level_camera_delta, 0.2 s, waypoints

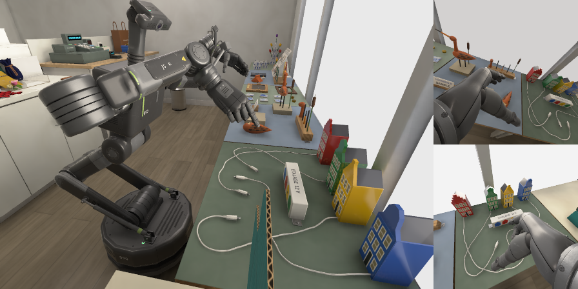R 82 241 626, 35 83 42, 65 11 -76, 72, tips 15 -12 123, 15 106 124, 6 44 74, -10 40 66, -22 39 60. L 92 174 1050, 19 59 -79, -96 -5 -26, 96, tips 15 12 123, 21 -106 124, 4 -106 125, -13 -107 122, -28 -104 102. Base. Camera 456, 0 48 88, 100 -1 0

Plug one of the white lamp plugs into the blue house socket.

R481517491510526521499t500500500i500500500m500500500r500500500l500500500 L501499500500500500500 B500500500
